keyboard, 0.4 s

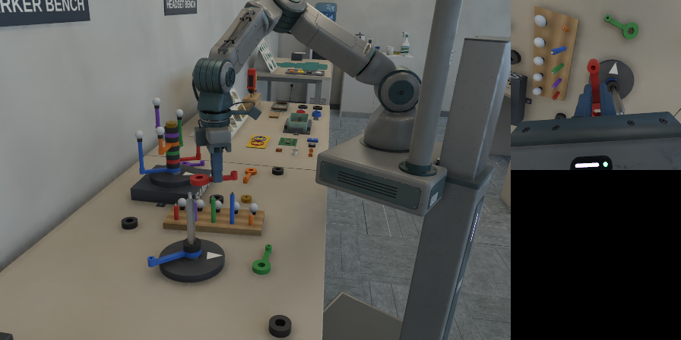R -77 368 871, 2 100 0, 26 0 -97, 11. Base. Camera 563, 1 37 93, 100 -3 0

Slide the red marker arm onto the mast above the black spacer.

> a21 r11 s37 q16 x11
